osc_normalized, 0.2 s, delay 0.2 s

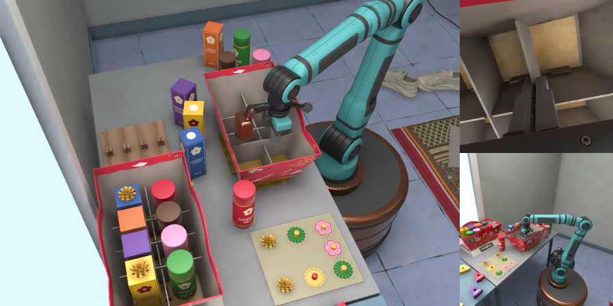R 481 44 107, 1 -1 -100, 34 94 0, 2. Base. Camera 1160 734 1188, -38 -51 -77, -81 59 1

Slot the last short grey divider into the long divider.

[-0.002, 0.002, -0.011, 0.000, 0.000, 0.000, 1.00, 0.000, 0.000, 0.000]
